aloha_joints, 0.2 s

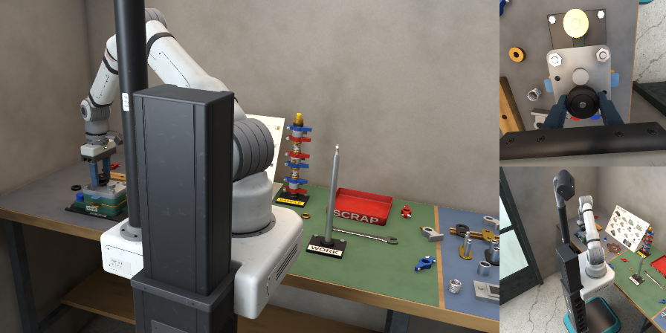R joints -69 53 84 0 42 -25, 281 582 906, 0 1 -100, -100 -7 0, 47. Torso joints 595. Base. Camera -738 -374 1459, 86 38 -35, 41 -91 3
[-1.206, 0.926, 1.470, 0.007, 0.737, -0.443, 0.43, 0.595, 0.000, 0.000, 0.000]

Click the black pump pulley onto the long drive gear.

[-1.207, 0.917, 1.474, 0.007, 0.748, -0.443, 0.34, 0.595, 0.000, 0.000, -0.001]
